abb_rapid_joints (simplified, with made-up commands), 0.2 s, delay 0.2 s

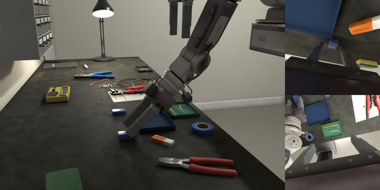R joints 11 14 116 0 49 -11, 371 -246 276, 0 0 -100, 0 -100 0, 110. L joints -40 78 79 65 -30 -31, 567 -80 34, 70 0 -71, 0 100 0, 54. Torso joints 742. Camera 666 584 344, -19 -93 -31, -98 20 -1
T_ROB_R: MoveAbsJ [10.5,14.4,116.5,0.0,49.2,-10.5], v10, fine, tool0;
T_ROB_R: g_MoveTo 110.0;
T_ROB_L: MoveAbsJ [-39.7,77.6,78.8,64.8,-29.9,-31.2], v10, fine, tool0;
T_ROB_L: g_MoveTo 54.0;
Set_torso [741.5];

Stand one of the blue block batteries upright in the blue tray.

T_ROB_R: MoveAbsJ [10.5,14.3,116.5,0.0,49.2,-10.5], v10, fine, tool0;
T_ROB_L: MoveAbsJ [-39.0,80.5,75.6,63.0,-29.3,-30.4], v80, fine, tool0;
